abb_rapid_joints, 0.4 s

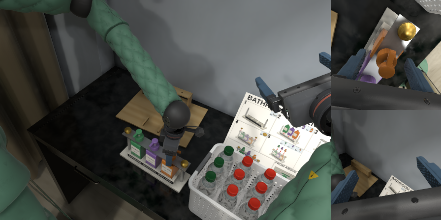R joints 1 36 40 126 -84 78 -55, 582 -511 630, 71 67 -21, 68 -59 43, 110. L joints 74 -2 -114 90 73 -67 -145, 562 -270 145, 0 0 -100, -89 -45 0, 73. Torso joints 911. Base. Camera 129 -574 896, 55 44 -71, 66 -75 5
T_ROB_R: MoveAbsJ [1.1,35.5,40.1,126.5,-84.0,77.9,-55.2], vmax, fine, tool0;
T_ROB_R: g_MoveTo 110.0;
T_ROB_L: MoveAbsJ [74.3,-1.8,-114.3,89.5,72.7,-66.9,-144.6], vmax, fine, tool0;
T_ROB_L: g_MoveTo 72.6;
Set_torso [910.5];
Set_base [0.0,0.0,0.0];

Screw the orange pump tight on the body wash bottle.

T_ROB_R: MoveAbsJ [1.2,35.6,40.1,126.5,-84.0,77.9,-55.2], vmax, fine, tool0;
T_ROB_L: MoveAbsJ [71.7,-0.3,-109.7,90.5,70.3,-71.5,-101.3], vmax, fine, tool0;
